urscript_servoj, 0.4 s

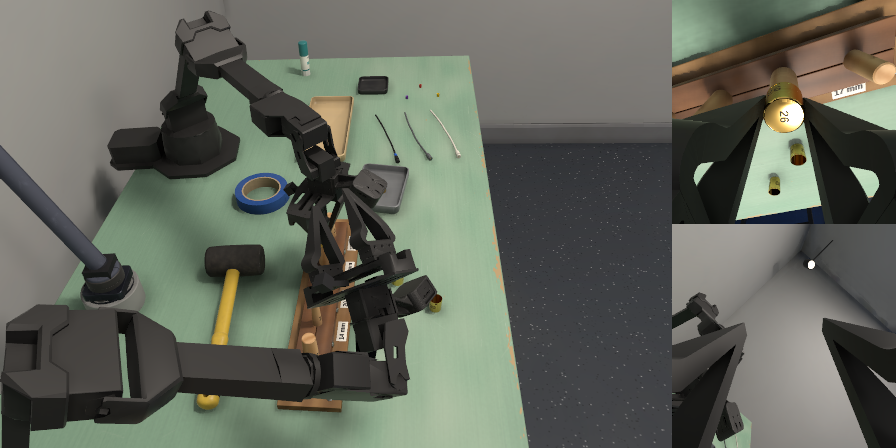R joints 19 23 101 122 107 6, 413 -175 336, -22 78 59, 69 -30 66, 54. L joints 53 38 57 -1 84 27, 380 45 99, 2 0 -100, 44 90 1, 26. Camera 443 -712 774, -4 76 -65, 100 -1 -7
servoj([0.3298, 0.3961, 1.7589, 2.1355, 1.8650, 0.0969]) # right
rq_move(48) # right
servoj([0.9332, 0.6578, 1.0011, -0.0181, 1.4709, 0.4749]) # left
rq_move(156) # left

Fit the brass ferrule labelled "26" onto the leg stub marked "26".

servoj([0.9321, 0.6579, 1.0385, -0.0165, 1.4266, 0.4010]) # left
rq_move(195) # left
